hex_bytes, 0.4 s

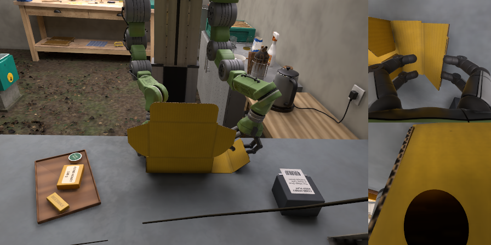R -94 660 761, -5 82 -56, 100 7 1, 5, tips 18 -15 128, 18 6 125, -18 6 128, -18 -15 129. L 257 621 798, -23 97 -2, 97 23 6, 46, tips 19 31 130, 18 -31 131, -18 -31 131, -18 32 130. Base. Camera 674, 3 54 84, 100 -6 0

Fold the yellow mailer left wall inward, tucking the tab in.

8007FB803800800800FFF8008008008008008008008008008008008007FB7FB7FB800800800AAE7F37EF8068008008008008008008007F27FA8007FF7FD
